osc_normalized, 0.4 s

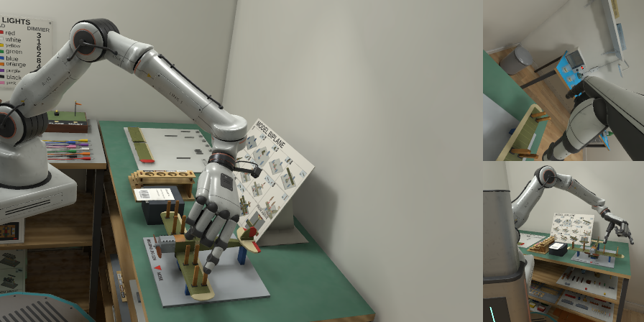R 140 -660 165, -41 12 -90, -51 -85 12, 99, tips 22 -15 175, 22 148 176, 9 62 105, -14 57 94, -31 55 84. Base. Camera -599 -1291 793, 74 56 -38, 64 -75 16

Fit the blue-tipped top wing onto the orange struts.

[0.038, 0.060, 0.119, 0.014, -0.015, 0.028, -0.23, 0.000, 0.082, 0.013, -0.002, -0.085, 0.012, 0.000, 0.000, 0.000, 0.000, 0.000, 0.000, 0.000, 0.000, 0.000, 0.000, 0.000, 0.000]
